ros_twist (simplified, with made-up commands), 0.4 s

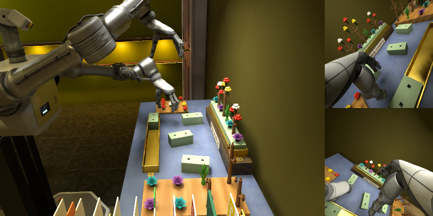R 648 67 380, 0 0 -100, 100 0 0, 104, tips 9 -10 133, 25 112 135, 7 113 135, -11 113 131. L 639 157 90, 0 -1 -100, -87 49 0, 66, tips 12 -10 134, 26 -92 135, 7 -92 136, -11 -44 71. Base. Camera 640 -918 586, -2 91 -42, 100 0 -5

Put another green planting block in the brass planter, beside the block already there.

right_twist: {linear: {x: 0.000, y: 0.000, z: 0.000}, angular: {x: 0.00, y: 0.00, z: 0.00}}
right_gripper: {position: 0.104}
right_thumb: {thumb_x: 0.000, thumb_y: 0.000, thumb_z: 0.000}
right_index: {index_x: 0.000, index_y: 0.000, index_z: 0.000}
right_middle: {middle_x: 0.000, middle_y: 0.000, middle_z: 0.000}
right_ring: {ring_x: 0.000, ring_y: 0.000, ring_z: 0.000}
left_twist: {linear: {x: 0.097, y: 0.007, z: 0.000}, angular: {x: 0.00, y: 0.00, z: -0.67}}
left_gripper: {position: 0.066}
left_thumb: {thumb_x: 0.000, thumb_y: 0.000, thumb_z: 0.000}
left_index: {index_x: 0.000, index_y: 0.000, index_z: 0.000}
left_middle: {middle_x: 0.000, middle_y: 0.000, middle_z: 0.000}
left_ring: {ring_x: 0.000, ring_y: 0.000, ring_z: 0.000}
cmd_vel: {linear: {x: 0.000, y: 0.000}, angular: {z: 0.000}}
